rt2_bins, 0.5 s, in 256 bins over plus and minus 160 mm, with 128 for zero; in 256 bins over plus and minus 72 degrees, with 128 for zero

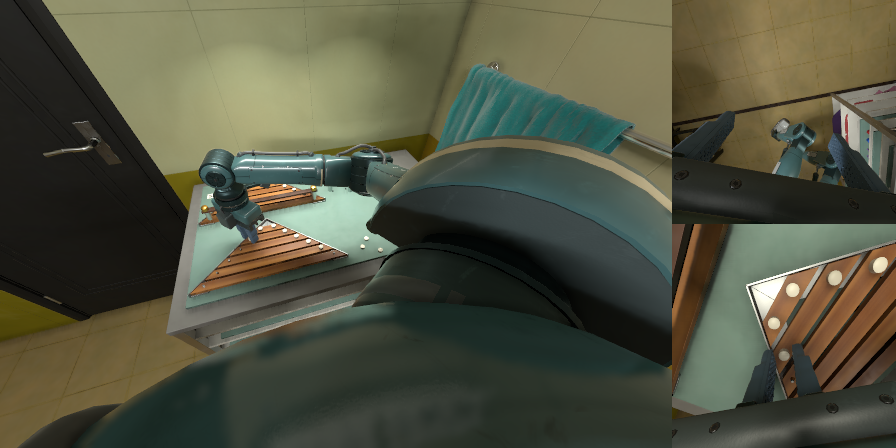R 492 -207 37, 0 1 -100, -99 -15 0, 21. L 302 435 238, 1 0 -100, 52 -85 0, 110. Base. Head -51 48. Camera 79 -61 503, 42 -52 -75, -78 -63 0

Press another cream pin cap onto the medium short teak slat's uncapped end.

0 82 97 147 128 128 128 190 128 128 128 128 128 128 0 128 128 128 128 128
